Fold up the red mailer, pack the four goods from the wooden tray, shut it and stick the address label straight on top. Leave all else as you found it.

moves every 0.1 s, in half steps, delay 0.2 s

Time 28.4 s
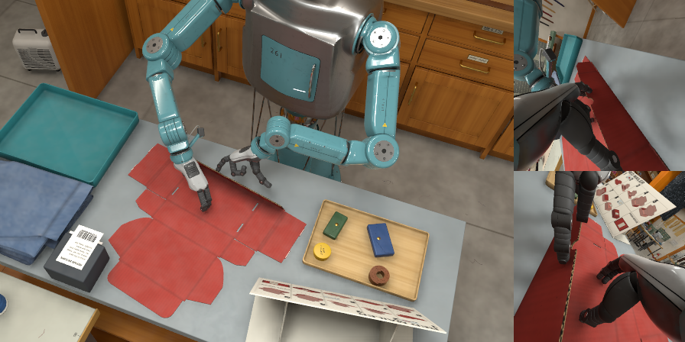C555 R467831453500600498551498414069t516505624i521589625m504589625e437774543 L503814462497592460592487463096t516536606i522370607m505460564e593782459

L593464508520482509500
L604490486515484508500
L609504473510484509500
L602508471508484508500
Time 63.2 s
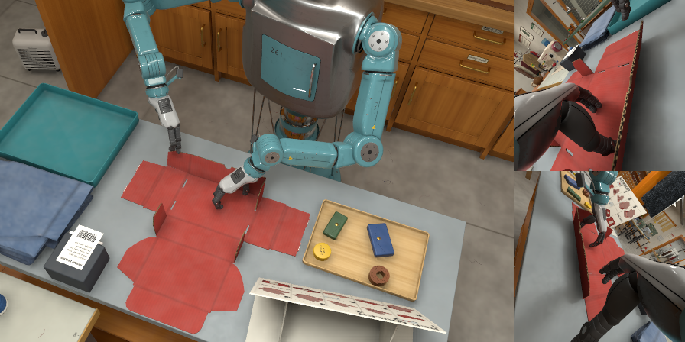C555 R444812496487599489554498416096t515466609i521602625m504588625e416757588 L492831452498600500589502546070t515496625i521412625m504411625e585797473

R492556525493460513500t500501500i500496500
R491574502496478507500t500506504i500498501m500497500
R493576488t500502501i500497500m500500501
R495550486t500506506i500496500
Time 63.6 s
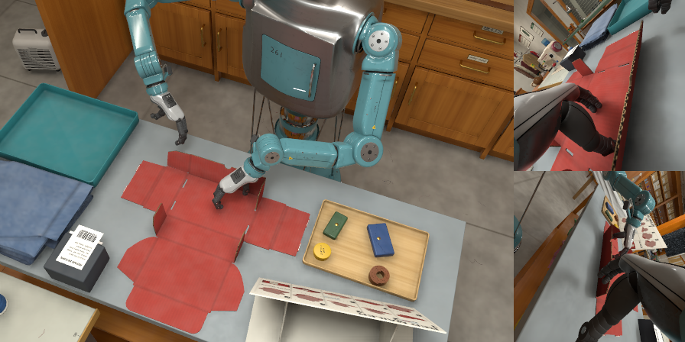C555 R443822502482596478577500436096t515465607i521594626m504588625e417759593 L492831452498600500589502546069t515496625i521412625m504411625e585797473

Rt500508507m500502500
R499504498i500498500
Rt500506504 Lt499485499
hold
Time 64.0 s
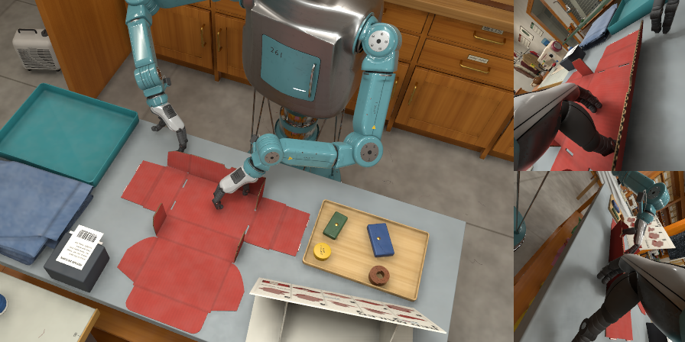C555 R442829501482596478577500436096t515473615i521590626m504589625e418762591 L492831452499600500589501546069t515496625i521412625m504411625e585797473

Rt500503501
Rt500508504
Rt500510506
Rt500508504
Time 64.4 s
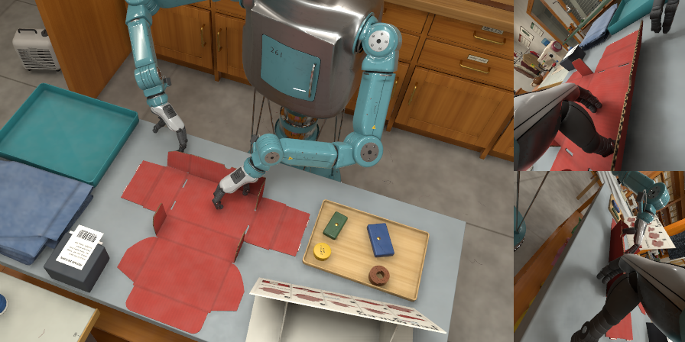C555 R442829501482596478577500436096t515478618i521589626m504589625e418762591 L492832452498600500589502546070t515496624i521412625m504411625e585797473

Rt500507503 Lt500484500
Rt500509503
Rt500511502
Rt500510501
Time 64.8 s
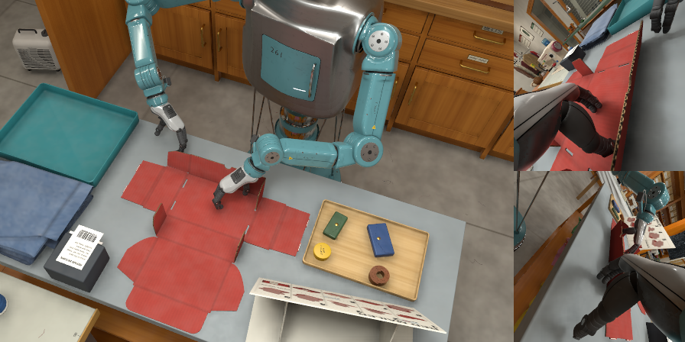C555 R442829501482596478577500436085t515489623i521589626m504589625e418762591 L492832452498600500589502546070t515496624i521412625m504411625e585797473

Rt500511500 Lt500483500
Rt500503501i500496500m500498500
Rt500514502i500489500m500494500 Lm500501501
R499502496t500502500i501500500m500499500 Lt500483501
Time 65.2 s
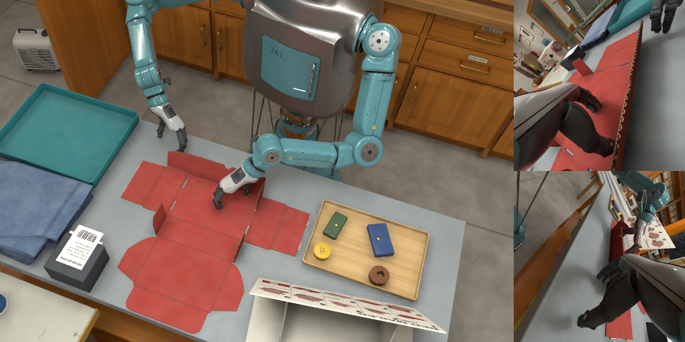C555 R442829501482596478577500436072t515501625i521588626m504589625e418762591 L492832452498600500589502546069t515496624i521412625m504411625e585797473

R496494483503504497500t500498499i500504500m500502500
R489486467508508494500t500494498
R487484458510512492500t500499499m500502500 Lt500482500
R488486454510514492500 Lt500488500
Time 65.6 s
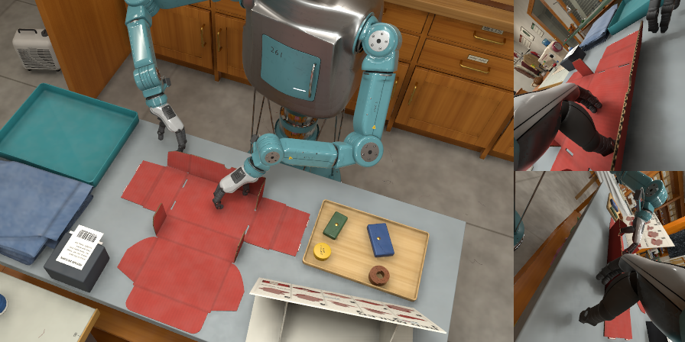C555 R441827498484597481575500434071t515502625i521588626m504588625e418762588 L492831452498600499589502546069t515496625i521412625m504412626e585797473

R489490452508516492500t500506501i500496500m500498500e501500453 Lt500493500i500503500m500501499
R489494450508520492500t501515500i500489499m500495499 Lt500492500i500506500m500503499
R497496454507526489500t501517500i500488500m500494500 Lt500499500i500499500m500499500
R503500462501532488500t500497499i500504500m499503500 Li500497500
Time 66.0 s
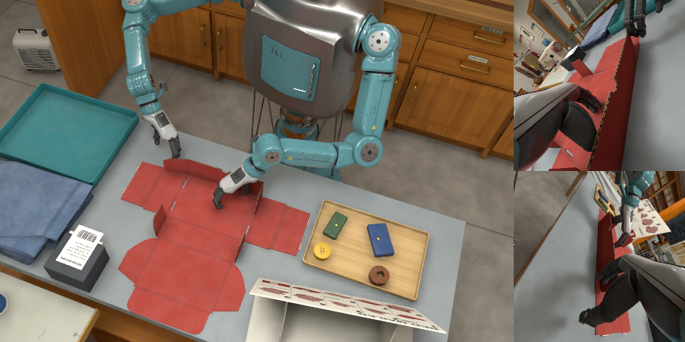C555 R439825488488599489566500425062t515508625i521584625m505586625e418763579 L491831452498600499589502546067t515496625i521414625m504413625e585797473

R508502467499536487500 Lt501498500m500498500
R509504469499536487500m499507501 Lt501497500i500499500
R513502472497536485500m499505500
R517504479495536485500m500504500 Lt501496500
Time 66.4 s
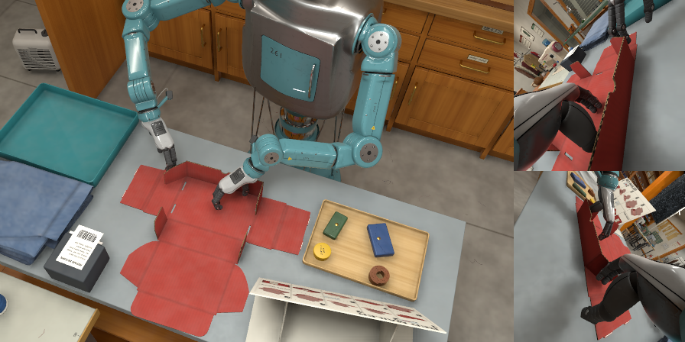C555 R440825481495600492545495411066t515507624i521587626m504588625e419765575 L491831451498600499589502546071t515497624i521411625m504412625e584797473

R518504484495536485500 Lt501495500
R520504486495534485500m500501500
R522504487495534485500m500499500
R524504487495536485500m500498500 Lt501495501
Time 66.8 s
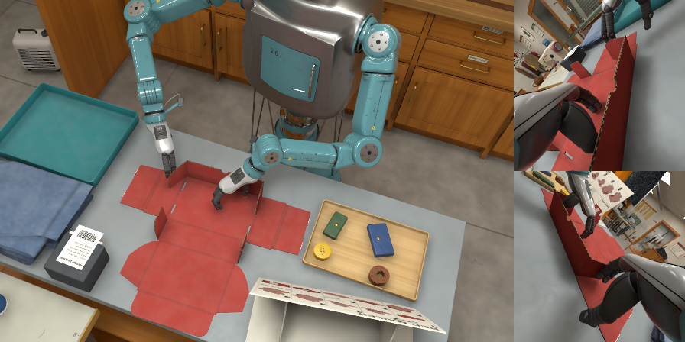C555 R445825477505599488517487402069t515505624i521588626m504591625e420768575 L491832452498600499589502546070t515497624i521412625m504411625e585797473

R529502490495536485500i501501500m500497500 Lt501494501
R534498496497536487500 Lt502494501
R540496497496534489500i501502500
R540496497496534489500
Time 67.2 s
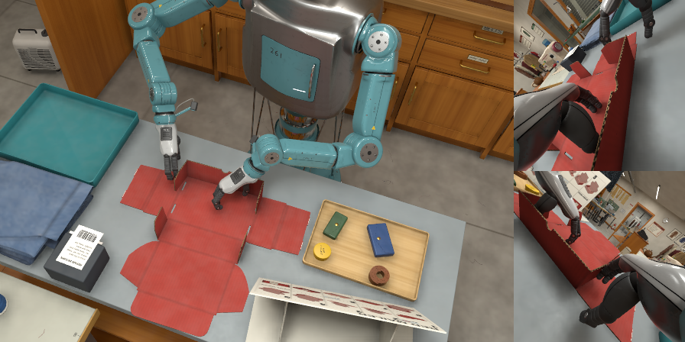C555 R451825476511598483492484402068t515505624i521588626m504589625e423775576 L491831452498600499589502546070t515497624i521412625m504411625e585797473

R542500496497528493500 Lt502493501
R545502494499520498500
R548502495500516500500
R547502495502516500500i500500499e525524473 Lt502492501
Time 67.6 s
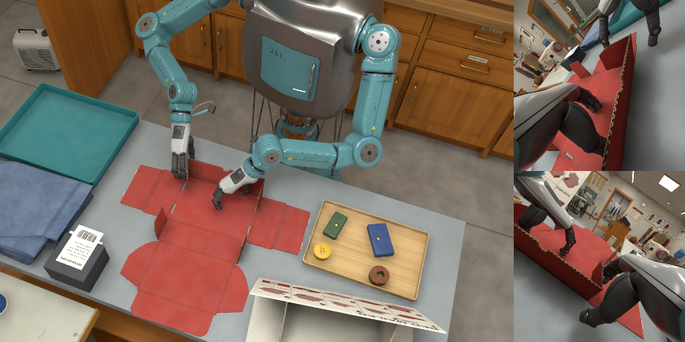C555 R460824475512597478471482406069t515505624i521589626m504588625e428783574 L491831452498600499589502546070t515496624i521412625m504411625e585797473

R530504495502512500500
R511502496
R502502500500500500500
Lt502492501
